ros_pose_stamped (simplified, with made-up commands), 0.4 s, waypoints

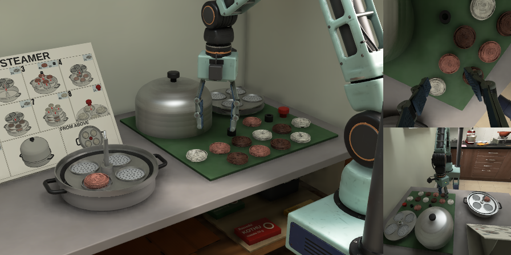R 507 16 95, -1 1 -100, -72 -69 0, 72. Base. Camera -507 824 636, 75 -54 -40, -58 -81 0
pose: {position: {x: 0.5067, y: 0.0163, z: 0.0954}, orientation: {x: -0.919, y: 0.393, z: 0.005, w: 0.004}}
gripper: {position: 0.0724}
base: {forward: 0.0000, left: 0.0000, turn_left: 0.000}

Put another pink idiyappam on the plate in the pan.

pose: {position: {x: 0.5074, y: 0.0045, z: 0.0920}, orientation: {x: -0.919, y: 0.393, z: -0.001, w: 0.002}}
base: {forward: -0.0002, left: 0.0000, turn_left: 0.000}
